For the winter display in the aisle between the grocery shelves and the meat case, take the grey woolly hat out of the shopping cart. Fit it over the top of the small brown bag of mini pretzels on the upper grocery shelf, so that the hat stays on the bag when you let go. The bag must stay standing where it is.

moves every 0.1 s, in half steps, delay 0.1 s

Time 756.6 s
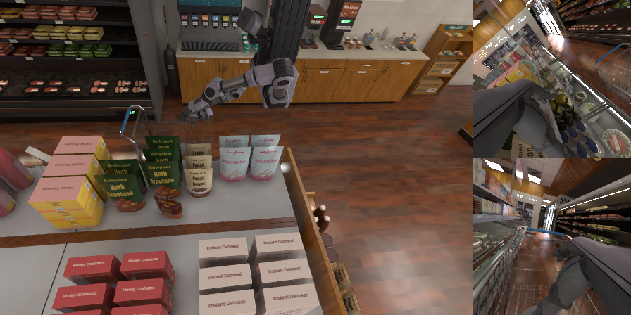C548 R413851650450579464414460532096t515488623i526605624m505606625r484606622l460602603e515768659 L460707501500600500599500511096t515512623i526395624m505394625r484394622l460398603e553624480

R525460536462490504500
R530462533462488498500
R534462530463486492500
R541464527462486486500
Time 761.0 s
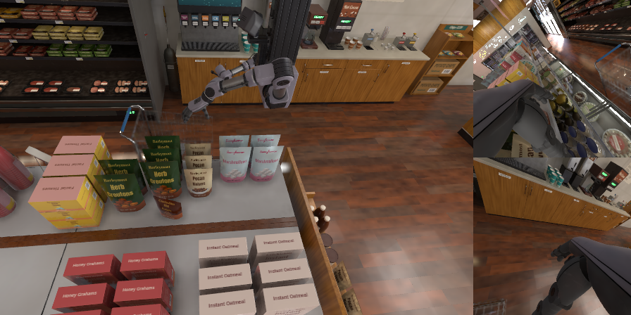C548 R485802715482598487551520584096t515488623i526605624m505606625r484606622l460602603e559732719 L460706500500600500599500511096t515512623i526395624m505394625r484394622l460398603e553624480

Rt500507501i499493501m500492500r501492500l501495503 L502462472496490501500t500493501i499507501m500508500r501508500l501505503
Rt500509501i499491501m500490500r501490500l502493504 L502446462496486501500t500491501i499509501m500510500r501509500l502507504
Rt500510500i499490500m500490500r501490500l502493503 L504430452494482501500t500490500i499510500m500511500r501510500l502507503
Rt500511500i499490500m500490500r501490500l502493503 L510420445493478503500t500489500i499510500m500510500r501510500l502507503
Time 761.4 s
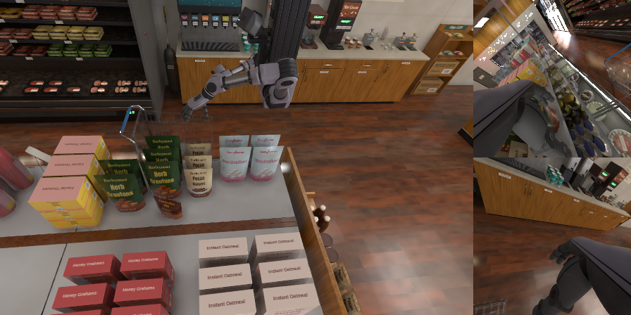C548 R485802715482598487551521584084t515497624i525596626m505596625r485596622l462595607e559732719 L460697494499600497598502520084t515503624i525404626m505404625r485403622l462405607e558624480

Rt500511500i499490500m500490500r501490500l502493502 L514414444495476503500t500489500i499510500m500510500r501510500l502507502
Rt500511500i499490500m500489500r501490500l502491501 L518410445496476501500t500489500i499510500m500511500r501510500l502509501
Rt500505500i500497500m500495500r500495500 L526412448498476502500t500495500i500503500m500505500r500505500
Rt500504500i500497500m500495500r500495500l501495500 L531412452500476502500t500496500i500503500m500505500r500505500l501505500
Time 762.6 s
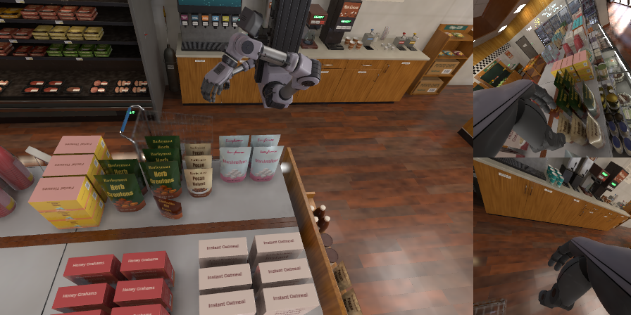C548 R485802715482598487551521584048t515515624i523578625m505579625r486580622l465580609e559732719 L485644465494600500576504565049t515485625i523421626m505421625r486420622l465420609e582624482

L582430479513480505500
L583438483514480503500
L587442486514482503500
L588446489516484503500
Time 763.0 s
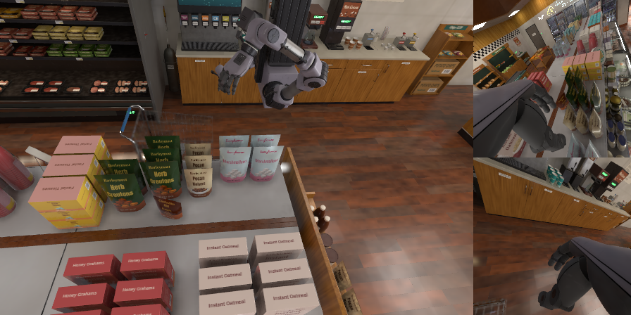C548 R485802715482598487551521584050t515514624i523579625m505579625r486580622l465580609e559732719 L503629461490599509565500576050t515486625i523421626m505420625r486420622l465420609e590625482

L579456493516486503500
L569464495514488503500
L550476497508492502500
L533484499506494501500
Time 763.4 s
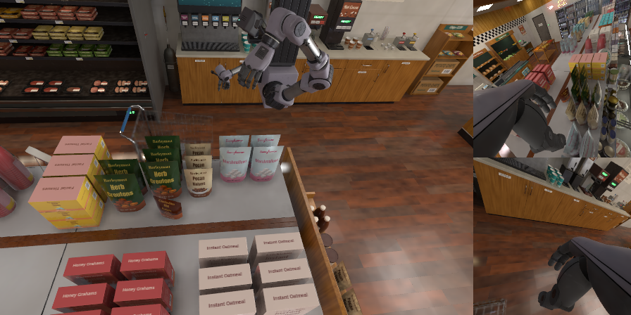C548 R485802715482598487551520584050t515514624i523579625m505579625r486580622l465580609e559732719 L519620460485597518557493582050t515486625i523421626m505420625r486420622l465420609e596627483

L514492501
hold
hold
hold
B503500503
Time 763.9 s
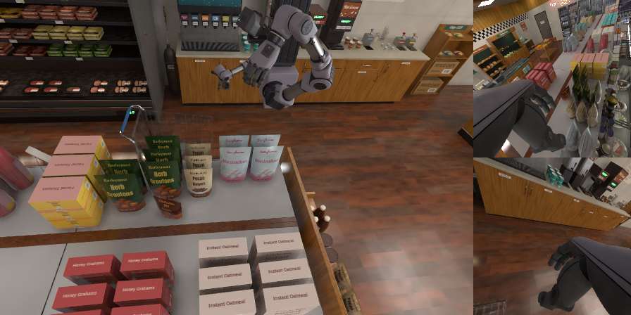C548 R485802715482598487551520584050t515514624i523579625m505579625r486580622l465580609e559732719 L522619460485597520556492583050t515486625i523421626m505420625r486420622l465420609e598628483

B513500510
B527500521
B541499531
B552499539
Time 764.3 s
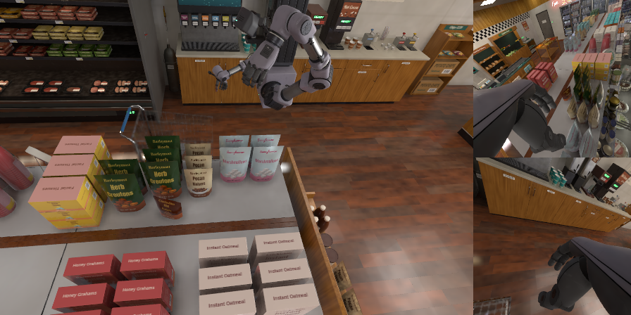C548 R476802712483598486548520585050t515514624i523579625m505579625r486580622l465580609e550732718 L520619458484597519553492584050t515486625i523421626m505420625r486420622l465420609e596628484

B559498544
B562498548
B560498547
B554498542
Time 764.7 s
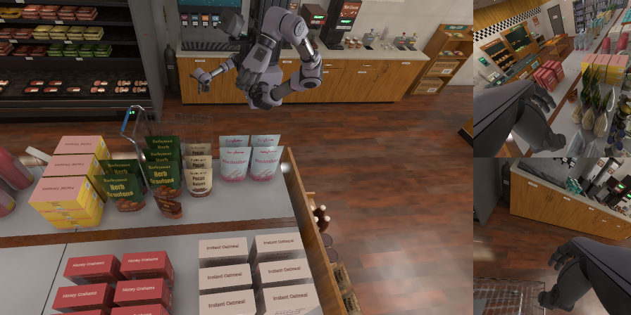C548 R436802696484598485537520591050t515514624i523579625m505579625r486580622l465580609e509732711 L513619450482597517542492590050t515486625i523421626m505420625r486420622l465420609e585628485

B546498536
B536498528
R502502500 B522499518
B510499508
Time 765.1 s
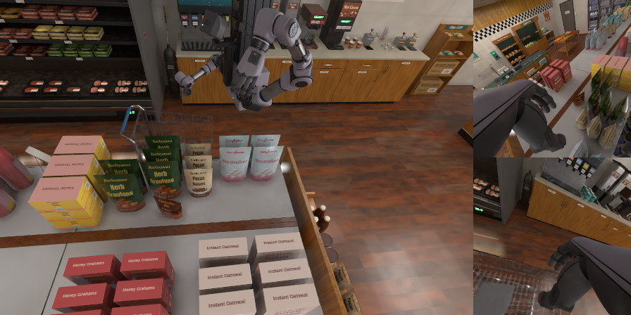C548 R404801679486598483527520594050t515514624i523579625m505579625r486580622l465580609e475732702 L508619443480597515532492594050t515486625i523421626m505420625r486420622l465420609e575628486

B509497507
B518492515
B533486528
B545482538
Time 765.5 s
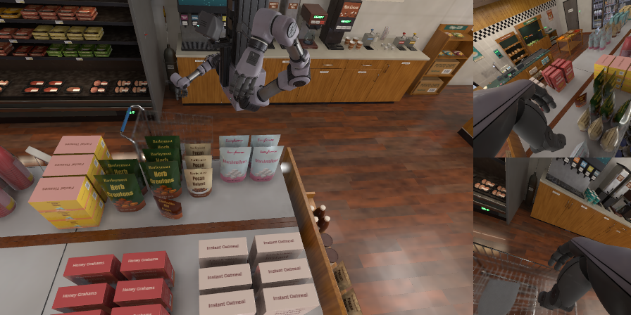C548 R396802675487598482524520595050t515514624i523579625m505579625r486580622l465580609e466732700 L507619442480597514529492595050t515486625i523421626m505420625r486420622l465420609e573628487

B554479544
B558478547
B558477548
B554479545
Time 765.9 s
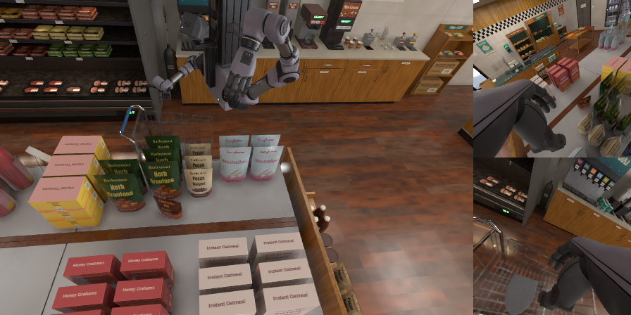C548 R362802658489598481512520597050t515514624i523579625m505579625r486580622l465580609e428732691 L501619440478597512517492598050t515486625i523421626m505420625r486420622l465420609e561628493

B547481539
B538485531
B526490522
B512496511
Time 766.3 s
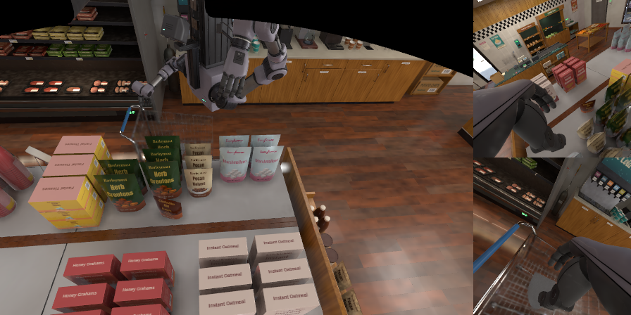C548 R331802638491598480500520598050t515514624i523579625m505579625r486580622l465580609e393732679 L495619438476597509505492600050t515486625i523421626m505420625r486420622l465420609e548628498

hold
hold
hold
hold
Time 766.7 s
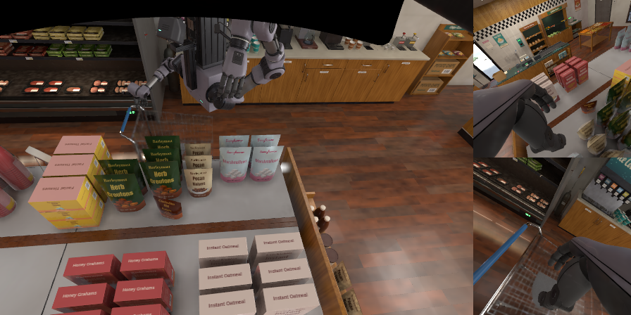C548 R328802634492598480499520598050t515514624i523579625m505579625r486580622l465580609e388732677 L495619438477597509503492600050t515486625i523421626m505420625r486420622l465420609e547628498

hold
R500502500 L500502500
R500506500e500506500 L500506500e500506500
R500516500e498514500 L500516500e500516500
R500526500e498524502 L500526500e498526500
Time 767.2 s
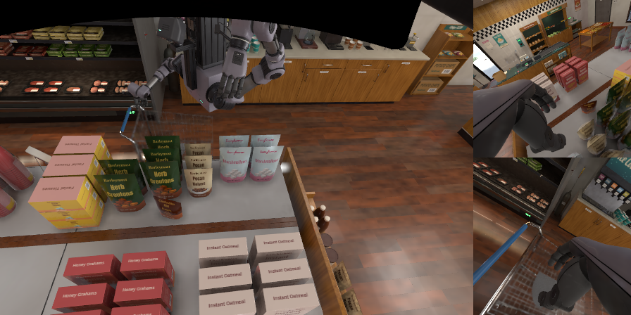C548 R328802634492598480499520598050t515514624i523579625m505579625r486580622l465580609e389733676 L495619438477597508503492600050t515486625i523421626m505420625r486420622l465420609e547628498

R500534500e498532500 L500532500e498534500
R500542500e502546498 L500540500e500540500
R500548500e510560494 L500548500e504546499
R500554498e514570491 L500554500e509550498
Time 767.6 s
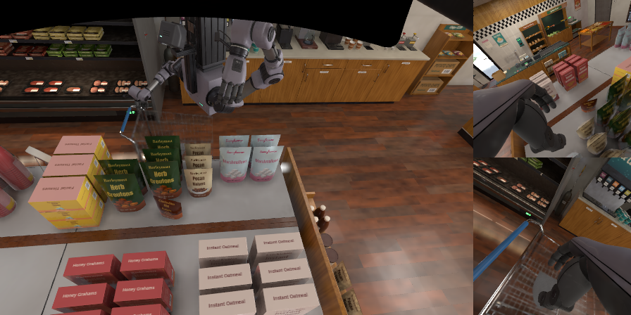C548 R327809634492598480499520598050t515514624i523579625m505579625r486580622l465580609e389740676 L494626438477597509503492600050t515486625i523421626m505420625r486420622l465420609e547635498

R500548500e507558495 L500550500e504548499
R500540500e500542500 L500540500e500540500
R498540500e500542500 L500540500e500540500
R500544500e502544498 L500542500e500542500
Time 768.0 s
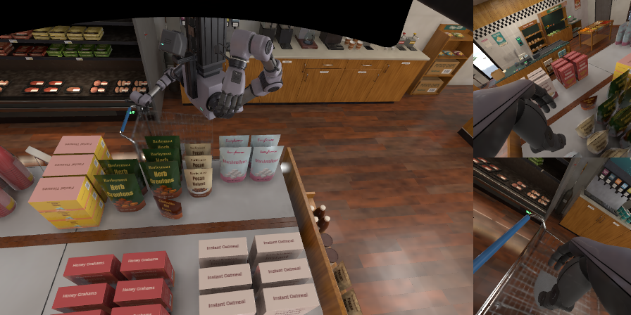C548 R327820634492598480499520598050t515514624i523579625m505579625r486580622l465580609e390752675 L494637438476597509503492600050t515486625i523421626m505420625r486420622l465420609e548645498

R500540500e500540500 L500540500e500540500
R500536500e498534502 L500538500e498538500
R500540500e500542500 L500540500e500540500
R500542500e500542500 L500540500e500540500
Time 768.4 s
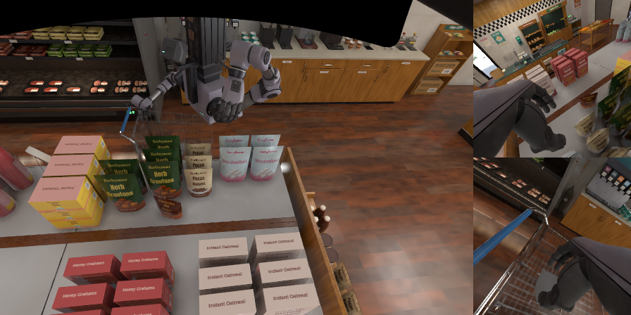C548 R327829634492598480499520598050t515514624i523579625m505579625r486580622l465580609e390761675 L494646438477597509503492600050t515486625i523421626m505420625r486420622l465420609e548654498

R500544500e500546498 L500544500e500544500
R500542500e498540502 L500542500e500542500
R500542500e500542500 L500542500e500542500
R500540500e498540502 L500542500e500542500
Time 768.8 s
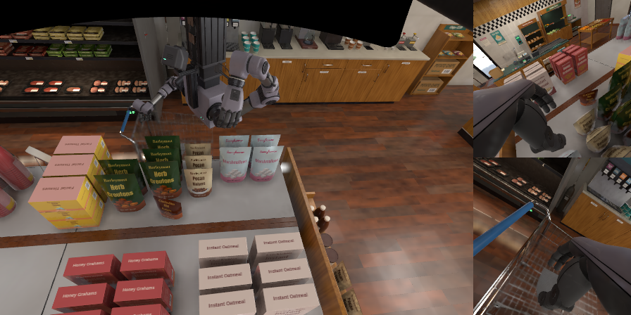C548 R327838634492598480499520598050t515514624i523579625m505579625r486580622l465580609e390771675 L494655438476597508503492600050t515486625i523421626m505420625r486420622l465420609e548663498

R500542500e500542500 L500542500e500542500
R500540500e498538502 L500540500e498540502
R500544500e500544500 L500542500e500544500
R500542500e500544500 L500542500e500542500
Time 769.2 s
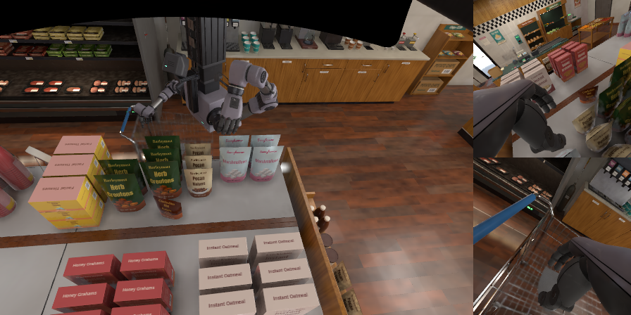C548 R328847634492598480499520598050t515514624i523579625m505579625r486580622l465580609e390779675 L494664438477597509503492600050t515486625i523421626m505420625r486420622l465420609e548672498

R500542500e500542500 L500542500e500542500
R500540500e498540500 L500542500e500542500
R500540500e498538502 L500540500e500540500
R500542500e500544500 L500542500e500542500
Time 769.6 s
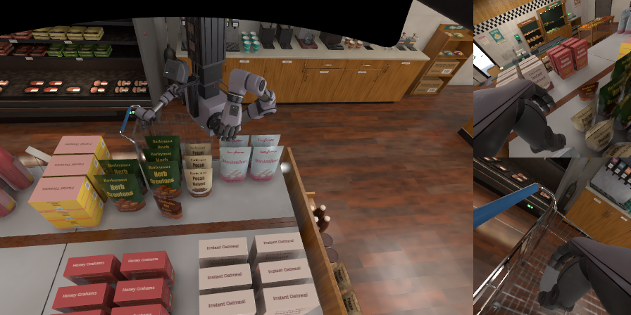C548 R327855634492598480499520598050t515514624i523579625m505579625r486580622l465580609e390788675 L494673438477597509503492600050t515486625i523421626m505420625r486420622l465420609e548681498

R500542500e500542500 L500540500e500542500
R500538500e495534503 L500536500e498538502
R500530500e488518508 L500532500e493534503
R500522500e486506509 L500524500e491528502
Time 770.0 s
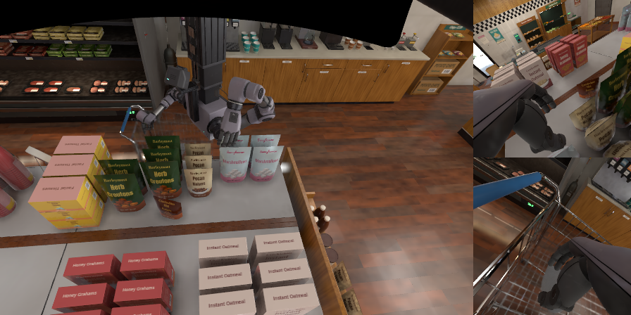C548 R327865634492598480499520598050t515514624i523579625m505579625r486580622l465580609e389797676 L494682438477597509503492600050t515486625i523421626m505420625r486420622l465420609e547691498

R500514500e491504504 L500514500e496516501
hold
hold
hold
